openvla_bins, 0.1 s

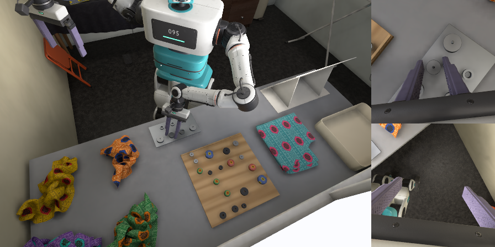R -466 -298 779, -4 52 85, -94 -31 14, 128. L -75 58 1044, -19 80 58, -93 -33 15, 40. Base. Camera 954, 5 -52 -85

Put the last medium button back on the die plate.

128 128 128 128 128 128 255 128 124 122 128 128 128 89 128 128 128
